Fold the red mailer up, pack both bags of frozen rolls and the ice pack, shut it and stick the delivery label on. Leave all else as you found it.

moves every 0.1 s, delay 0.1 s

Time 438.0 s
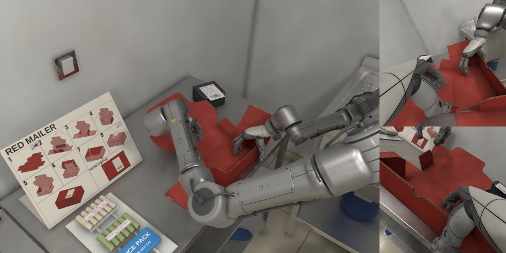C540 R562743502492599485412500548084t510500634i525602636m507599634r489594631e674698520 L507714487528596501458514410040t514477634i525421636m506421635r488420631e519674387

L493500498505517503500
L494500499504513503500
hold
hold
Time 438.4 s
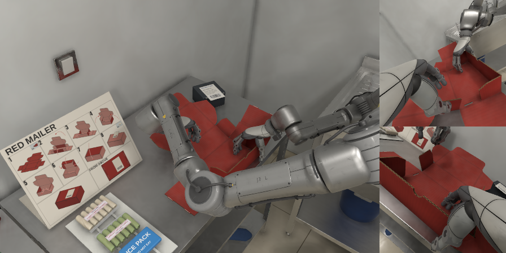C540 R562743502492599485412500548084t510500634i525602636m507599634r489594631e674698520 L504715487524597502439517422040t514477634i525421636m506421635r488420631e517670393

L501499499500500500500
hold
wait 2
L498511502t500499500i500501500m500501500r500501500
L496523504500499500500t500497500i500503500r500503500
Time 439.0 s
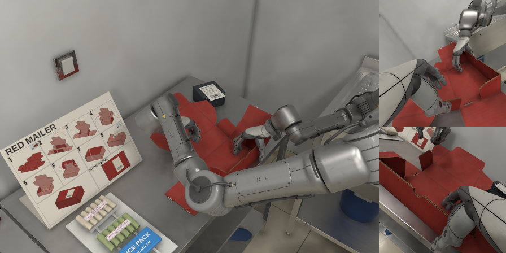C540 R562743502492599485412501548084t510500634i525602636m507599634r489594631e674698520 L504715487524597502439517422040t514477634i525421636m506421635r488420631e517670393

L499528504t500492499i499506499m500503499
L504527502t500499500i500503500m500503500
L506521500t500501500m500501500r500502500
L506514499t500497500i500503500m500501500r500504500
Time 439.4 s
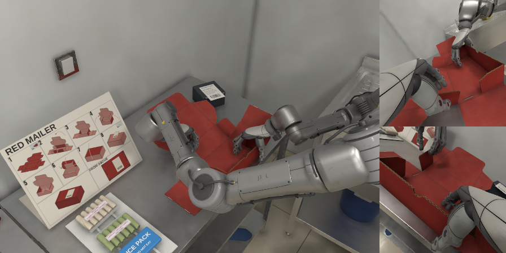C540 R562743502492599485412501548084t510500634i525602636m507599634r489594631e674698520 L503724488525597502440517422032t515472634i525426635m506424635r488423631e520672397

L503509499t500500501i500501500m500501500r500501500
L502507500t500497500i500504500m500504500r500503500
L502505500t501496500m500504500r500504500
L502504500i500504500m500505500
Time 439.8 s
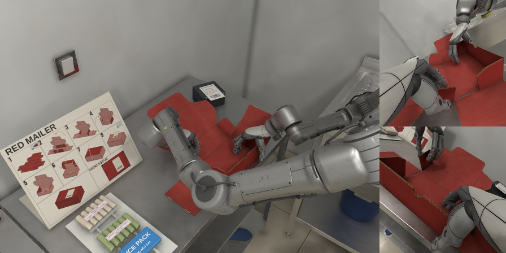C540 R562743502492599485412501548084t510500634i525602636m507599634r489594631e674698520 L505731488524597502440517422029t515472634i525428635m506426635r489426631e521674397

L502503500t500499500i500501500m500501500r500503500
L502501501t500497499i500503499m500501500r500503500
Lt500501500i500501500m500501500r500501500
L502499501t500497500i500502500m500504500r500502500
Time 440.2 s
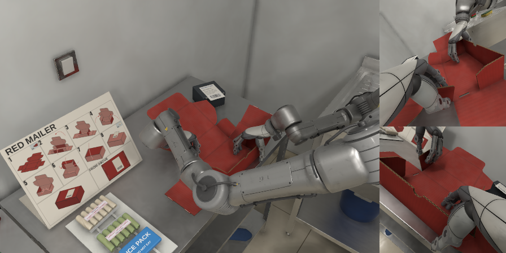C540 R562743502492599485412501548084t510500634i525602636m507599634r489594631e674698520 L505732489524597502440517422022t515468634i525432635m506430635r489431631e522675398

Lm500501500r500504500
Lt500501500r500501500
Lt500499500i500503500m500503500r500503500
Lt500497500i500504500m500504500r500505500
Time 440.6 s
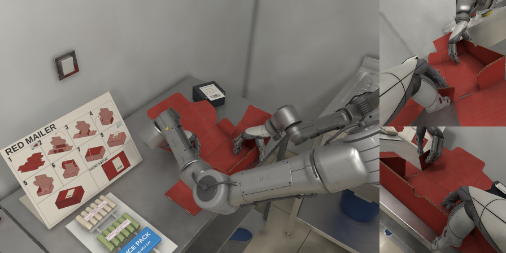C540 R562743502492599485412501548084t510500634i525602636m507599634r489594631e674698520 L506732489524597502440517422018t516466634i525433635m506431635r489434631e522675398

Li500504500m500505500
Lt500497500i500505500m500505500r500505500
Lt500497500i500504500m500505500r500505500
Lt500497500i500505500m500505500r500505500
